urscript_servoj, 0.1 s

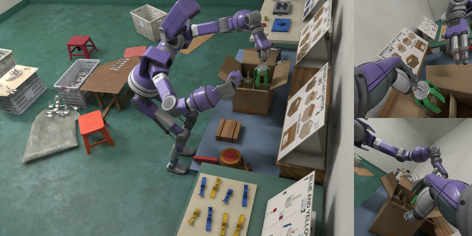R joints 100 57 -44 80 135 -81 -60, 533 -209 289, 5 53 -85, 9 84 53, 62, tips 15 9 124, 24 85 125, 6 85 125, -10 41 66. L joints 131 9 -63 59 82 -75 0, 646 -66 356, 8 -9 -99, -64 76 -12, 0, tips 15 -38 124, 24 -51 125, 6 -53 125, -11 -43 56. Torso joints 338. Base. Camera 844 -1530 1326, -34 66 -67, 93 34 -14
servoj([1.7490, 0.9880, -0.7626, 1.3975, 2.3481, -1.4198, -1.0444]) # right
rq_move(91) # right
set_thumb([0.015, 0.009, 0.124]) # right
set_index([0.024, 0.085, 0.125]) # right
set_middle([0.006, 0.085, 0.125]) # right
set_ring([-0.010, 0.041, 0.066]) # right
servoj([2.2937, 0.1581, -1.1021, 1.0243, 1.4352, -1.3035, -0.0037]) # left
rq_move(255) # left
set_thumb([0.015, -0.038, 0.124]) # left
set_index([0.024, -0.051, 0.125]) # left
set_middle([0.006, -0.053, 0.125]) # left
set_ring([-0.011, -0.043, 0.056]) # left
set_torso([0.338])
set_base([0.000, 0.000, 0.0000])

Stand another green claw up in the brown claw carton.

rq_move(92) # right
set_thumb([0.015, 0.008, 0.124]) # right
servoj([2.2427, 0.1883, -1.1106, 1.0919, 1.4054, -1.2658, 0.0167]) # left
rq_move(254) # left
set_thumb([0.013, -0.048, 0.120]) # left
set_index([0.023, -0.048, 0.124]) # left
set_middle([0.006, -0.047, 0.122]) # left
